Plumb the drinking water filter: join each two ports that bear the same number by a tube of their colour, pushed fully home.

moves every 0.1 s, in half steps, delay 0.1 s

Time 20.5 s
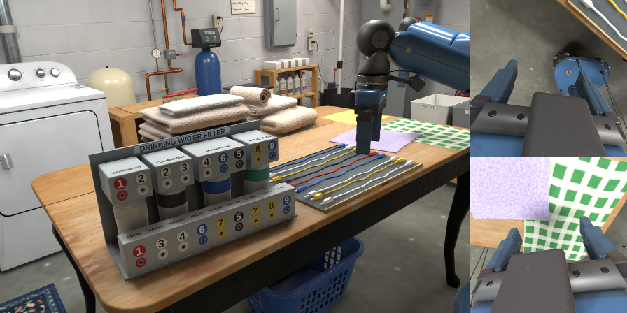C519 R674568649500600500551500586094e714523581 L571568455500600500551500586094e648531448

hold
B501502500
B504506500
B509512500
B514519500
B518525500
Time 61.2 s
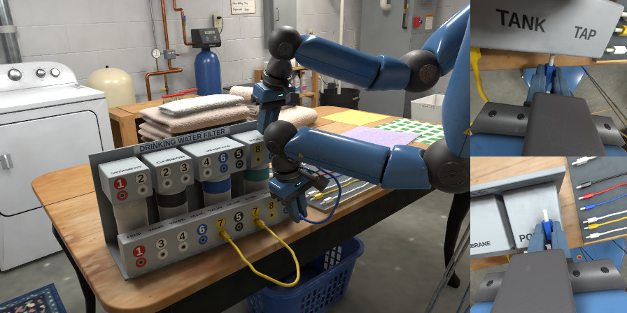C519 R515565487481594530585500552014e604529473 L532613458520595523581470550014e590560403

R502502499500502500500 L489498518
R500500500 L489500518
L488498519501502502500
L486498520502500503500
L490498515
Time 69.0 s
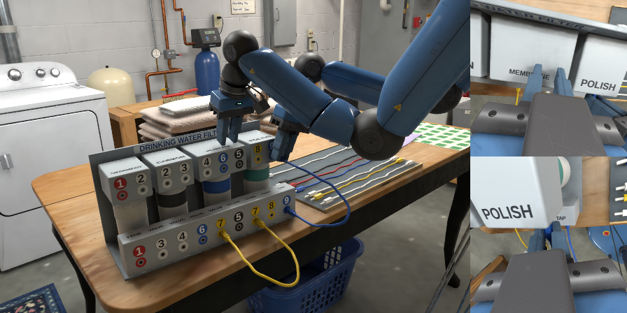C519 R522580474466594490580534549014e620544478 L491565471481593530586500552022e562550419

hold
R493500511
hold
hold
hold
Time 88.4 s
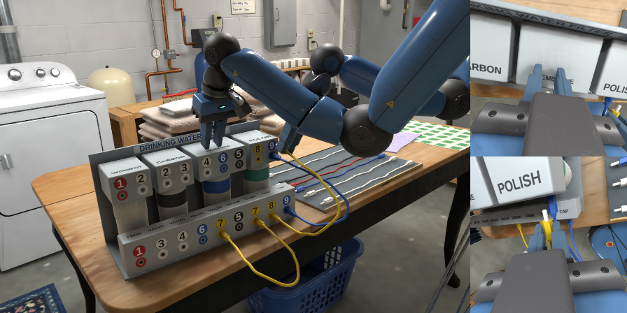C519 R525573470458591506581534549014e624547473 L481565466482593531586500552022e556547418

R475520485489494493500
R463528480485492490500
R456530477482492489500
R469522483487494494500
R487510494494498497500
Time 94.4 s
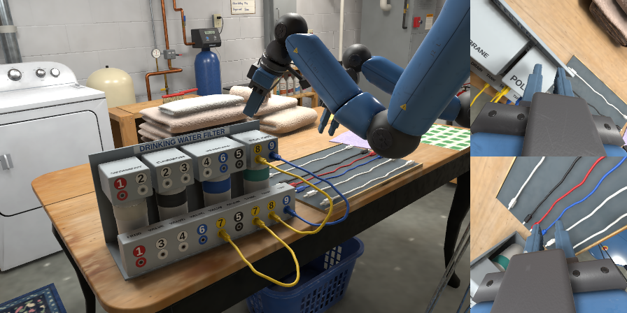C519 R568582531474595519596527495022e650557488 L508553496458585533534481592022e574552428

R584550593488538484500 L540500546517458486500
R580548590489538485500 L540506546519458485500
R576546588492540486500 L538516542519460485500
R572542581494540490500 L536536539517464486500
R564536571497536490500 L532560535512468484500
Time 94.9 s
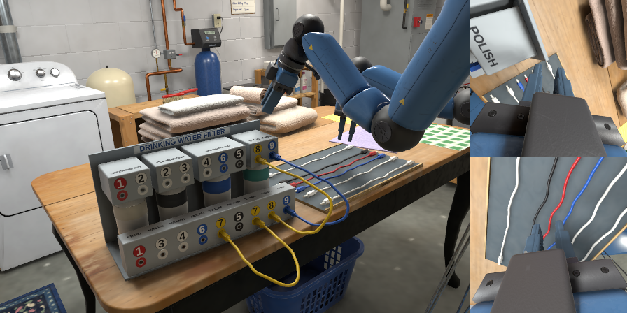C519 R588594553492599514592513462022e652557495 L518554507457585530497465594022e578551433

R555532563498532492500 L529590530502472480500
R548530555497528495500 L525612527493476476500
R544528553497528495500 L524624525483476471500
R543526551497528495500 L523624524476476467500
R539522544497524495500 L521610520477478469500
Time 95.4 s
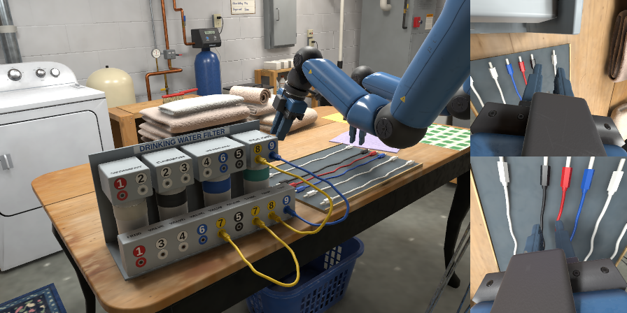C519 R603603570502599510576505435022e652555502 L526580515468593518465471589022e579549437

R535520540497522495500 L520598518479478473500
R530516531498520497500 L517584513483480478500
R524512525499516498500 L513568511488484484500
R517508518499510498500 L508546507494488490500
R508504509 L506524503497494495500
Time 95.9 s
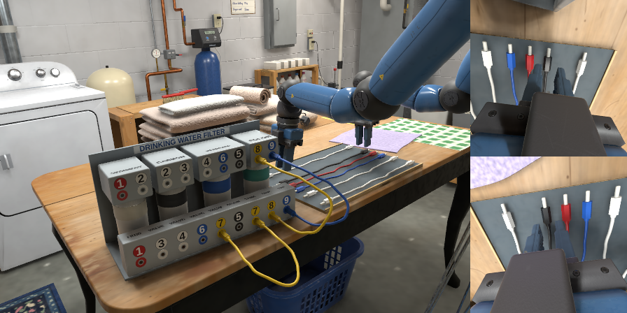C519 R613609581507600506561500421022e651552510 L531608521491599495443499582022e572536453

R504502502500502500500 L503508501
L502502499
hold
hold
L500502500
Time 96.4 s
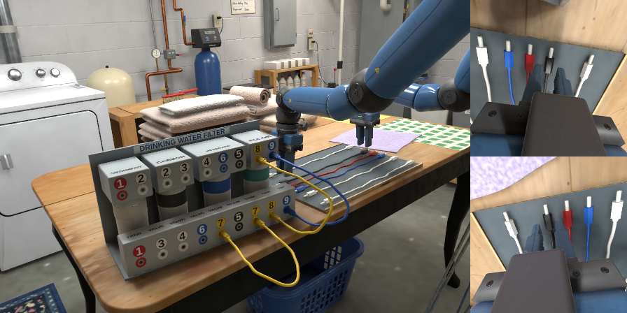C519 R614610582508600506560500420022e652552510 L532610521492600494442500582022e571535454

R500508500 L500510500
R500520500 L500518500500498500500
R500530500 L499528498
R500534500 L500534500
R500528500 L500528500
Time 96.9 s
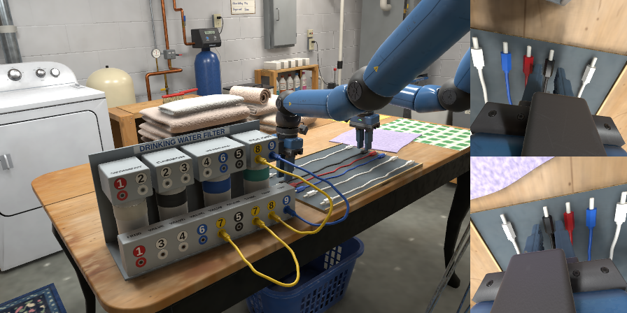C519 R614614582508600506560500420022e651552511 L531614521492600494441500581022e571534455

R501516502500498500500 L500516500
R502506499 L500506500
R502504499
hold
R500504500499500498478 L500504500500498500478
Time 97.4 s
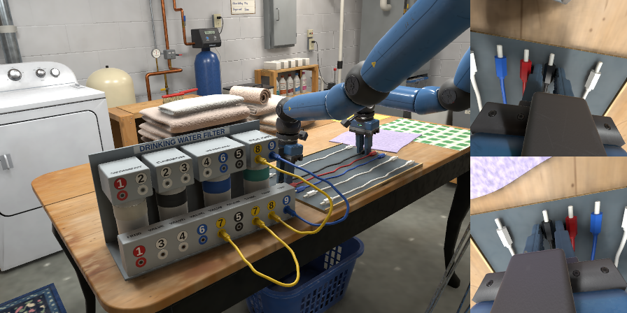C519 R614617582508600506560500420022e651552511 L531618521492600494442500581022e570532457

hold
hold
hold
R500504500500500500500
hold
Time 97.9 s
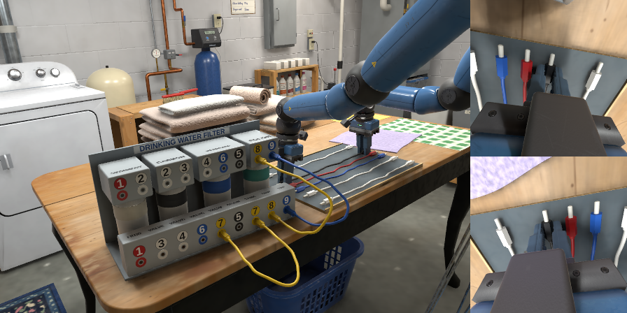C519 R614617582508600506560500420015e651551511 L532618521492600494441500581014e570532457

L500504500
hold
hold
R500488500 L499488498
R499474498 L501472497501502502500
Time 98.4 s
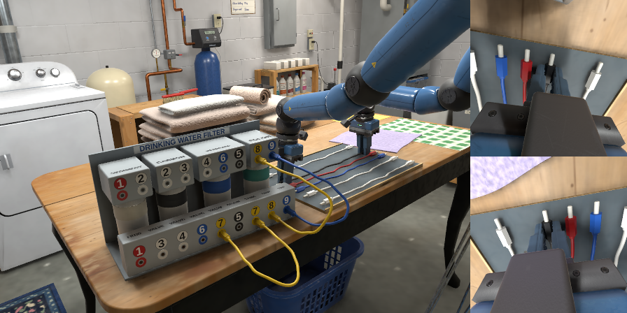C519 R614617582508600506560500420014e651552511 L531617521492600494441500581014e570533456

R494458490503496501500 L501452490502506503500
R491450480503492501500 L501438478506510506500
R487448473503488501500 L503430468509512508500
R478452466505486501500 L503428461510516510500
R476458463505484501500 L504428456511518512500
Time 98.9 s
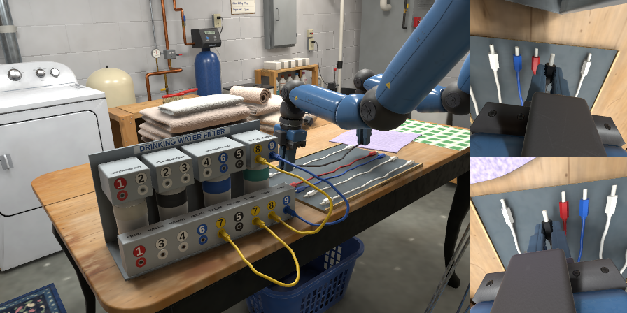C519 R610604576506599510567503426014e652554505 L532600515485599503450490586014e577546442

R472462456506480503500 L505426449515522514500
R468468449506478503500 L504420440518524519500
R464470442506476503500 L505414432522526522500
R460470435506472503500 L505406425523526524500
R457472430506470503500 L507404420520526523500
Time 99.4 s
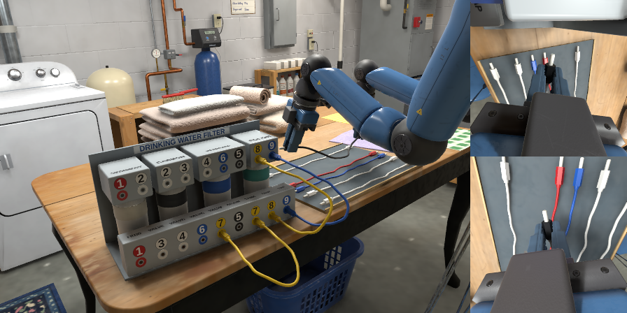C519 R601595562501598517581510443014e654557496 L533577498471592526474467590014e587557420

R452472426506470503500 L508414414514528520500
R449474421505470504500 L504430412507530517500
R444472412505468504500 L500454412503534512500
R439470403506464506500 L493478416497536511500
R435470396507464508500 L481498428494538510500
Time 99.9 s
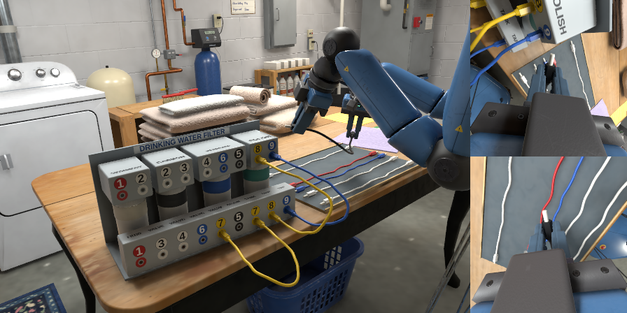C519 R588588541492597522593515468014e656559488 L534562477468586541503458591014e593560406

R432468394505464509500 L474508439494538510500
R430470391505464509500 L466514450496536509500
R430472391505466509500 L462514458496536509500
R430472391506468510500 L460514459496536509500
R429472389506470510500 L460516459498534508500
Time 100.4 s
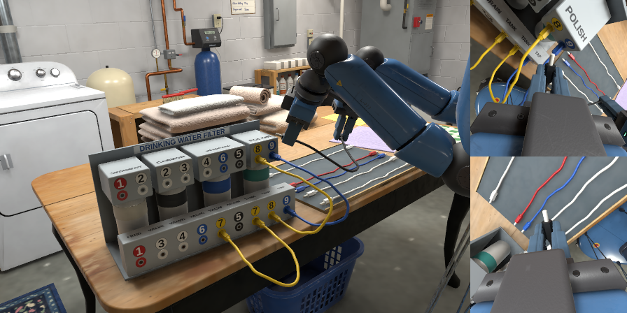C519 R568579509475594523597524504014e653559481 L525565460477585548542464583014e595561400

R429474389506472510500 L460516459497532506500
R426474393509474511500 L458520460496532505500
R420472398509474511500 L459532457491532501500
R414472407506476510500 L459550457486532496500
R407478415505478509500 L457574458482534492500
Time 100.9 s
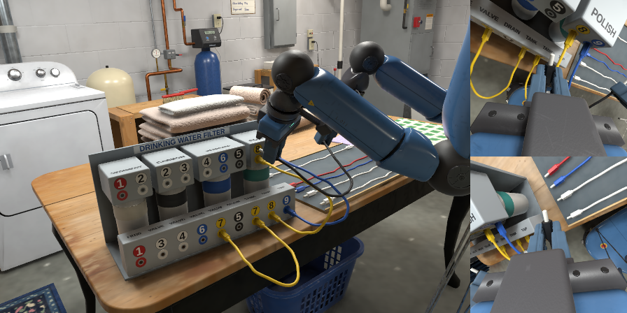C519 R546572480461589523590532530014e641555474 L514573449491587548566469568014e587560401

R400484424501478506500 L456592456479534487500
R396492433497476502500 L459600457475532485500
R398498444492476498500 L462600458475530485500
R416504459489480497500 L468584465480524486500
R436506473489486497500 L478562474485516490500
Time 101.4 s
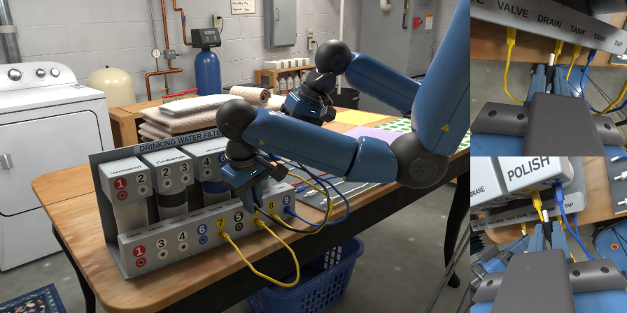C519 R520570462457590511582533547014e620544468 L503599437516594529580471552014e571556404

R460506486492492498500 L488536484490510494500
R481502495495496499500 L496516493
R496500500 L499506498
L500500500500500500500
hold
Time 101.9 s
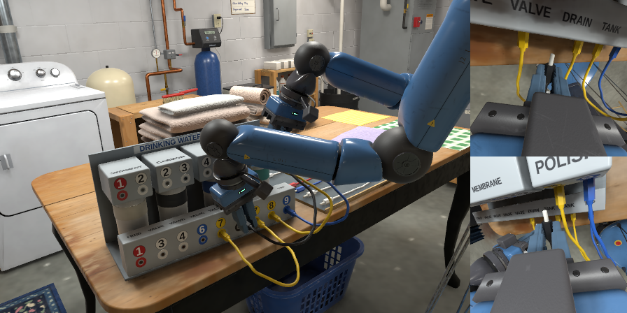C519 R514571460458591506580534549014e615540468 L501604435520595524581471550014e567555405

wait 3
R500500500
hold
L500500500
hold
hold
L502514508
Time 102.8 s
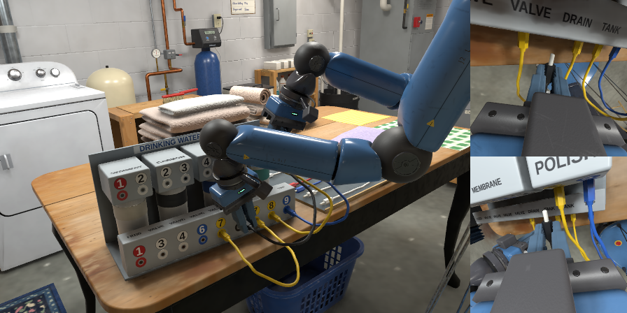C519 R514571460458591506580534549014e615540468 L501604435520595524581470550014e567555405

L505532513
L506540515500502500500
L506536515
L500522516
L494506517
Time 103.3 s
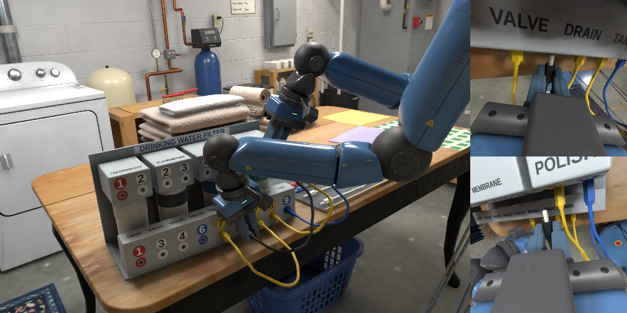C519 R514571460458591506580534549014e615540468 L502613439520595524582470549014e568555405

L488498519
L489498520
L490498519
L489498518501500502500
L490498515
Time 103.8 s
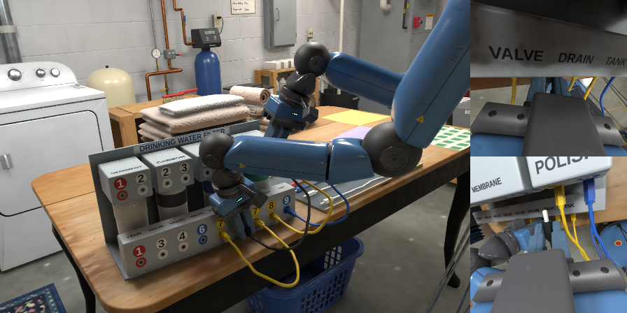C519 R514571460458591506580534549014e615540468 L500613443521595523582470549014e564553408

R499500503
hold
hold
hold
L491496512504498502500
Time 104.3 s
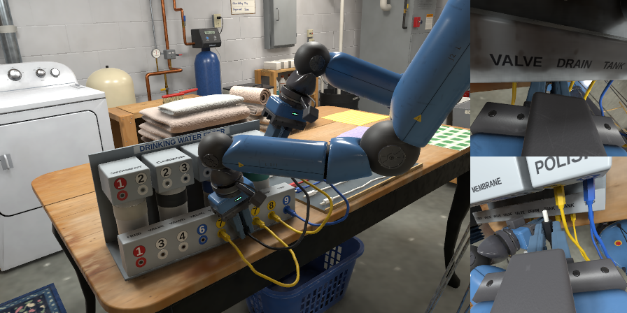C519 R514571460458591506580534549014e615540468 L499613444520595523582471549014e563553408

L488496519505498504500
L482496524
L479494528
L478494526506498506500
hold
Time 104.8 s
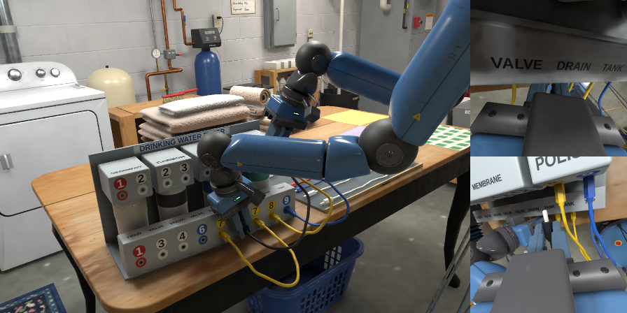C519 R515571459458590506580534549014e615540468 L499613444521595522581470550014e562552409

hold
L480496525512498509500
L482496524516496512500
L484494523509498508500
L483494522500500504500
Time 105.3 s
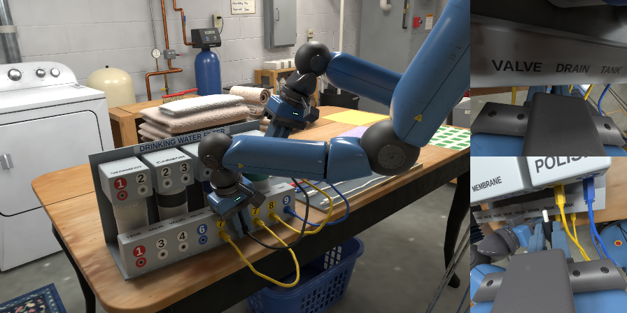C519 R514571460458590506580534549014e615540468 L498613445519595526582470550014e563553408

L483492522496502500500
L483490522495504499500
L483492522502500503500
L483494522511498507500
L483494522512498509500
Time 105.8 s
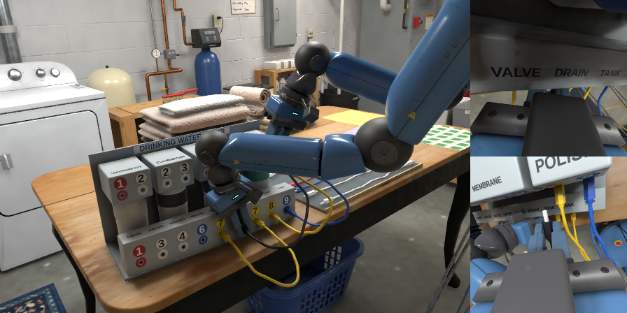C519 R514571460458590506580534549014e615540468 L498613445522595522582470549014e561552410

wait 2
L482494524
hold
L487496517507498505500
L493498508505498504500
L500500500504498502500
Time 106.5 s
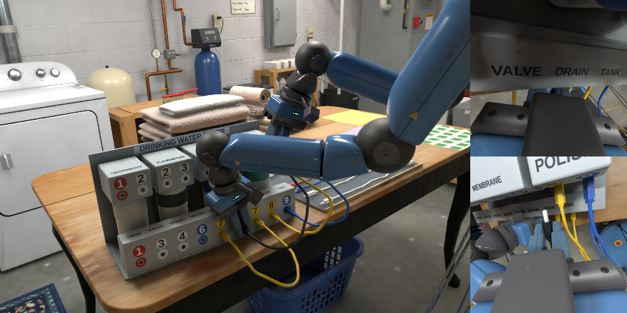C519 R514571460458590506580534549014e615540468 L498613445521595522582470549014e561552409

L504500495503500501500
L507502496
L505502497500500500500
hold
hold
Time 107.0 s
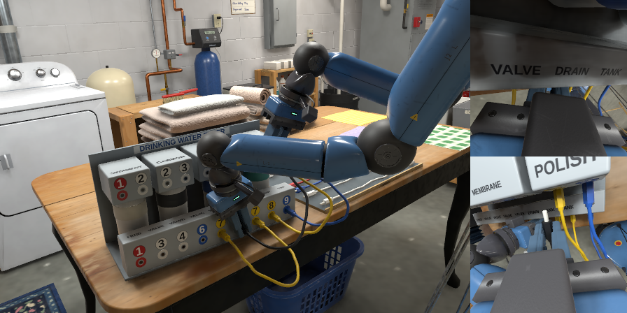C519 R514571461458591506580534549014e615540469 L498613445520595523582471550014e563552409

hold
L504502500499500498510
L501502502499500498508
L501502502
hold
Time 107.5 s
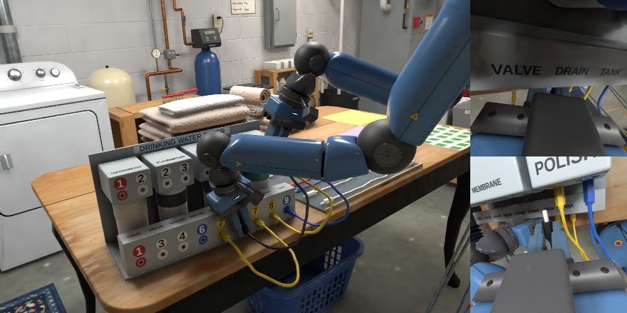C519 R514571460458591506580534549014e615540468 L498613445521595523581470550016e562552409

hold
L500496500
R497502499497498499500 L499486494
R491508496496498498500 L497470488501500502500
R474522492490496494500 L487442485508498509500
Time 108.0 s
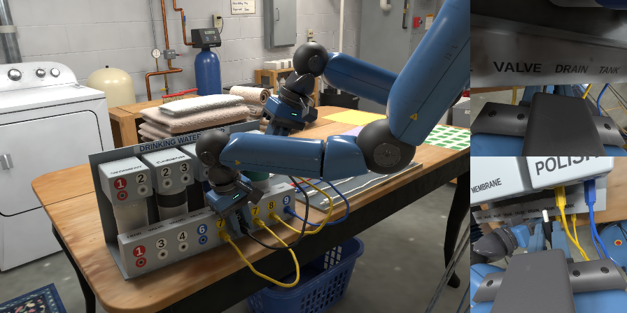C519 R513572460458591504580534549014e615540468 L498611445521595523582470550022e562552409

R458536487483494491500 L473416486514494517500
R454536488483492491500 L460394491520492526500
R462530490486494492500 L452382498524490530500
R476516502 L447376505524492533500
R486502512497498499500 L444380514517494534500
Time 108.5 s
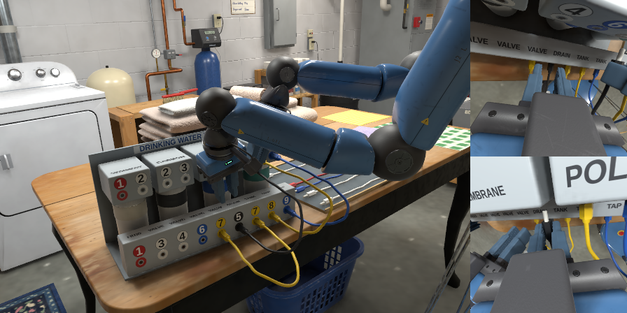C519 R503580458466594491580534549014e604530470 L488585442499592539584480551022e565554405

R489498518 L438398533504498530500
R489498520 L437422550488500523500
R489500520 L444456563481500511500
R489500520500502500500 L454486564481500499500
L469502546488500495500
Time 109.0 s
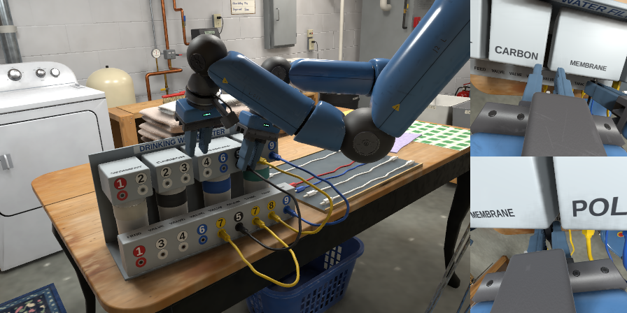C519 R501580462466594490580534549014e601526472 L473564454480592534585499552022e554547411

R494500510 L483506526495500499500
L493506511
hold
hold
hold
hold
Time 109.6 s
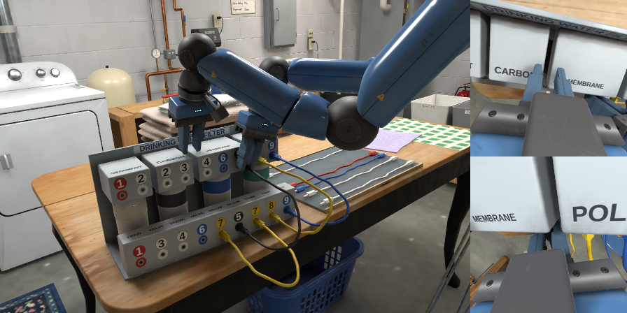C519 R500580463466594490580534549014e600525473 L469565459481593530585500552022e549543416

L499502503
L498502504
hold
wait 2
R492500514504502502500 L502516499499500498500
R487498521 L504526495498500497500
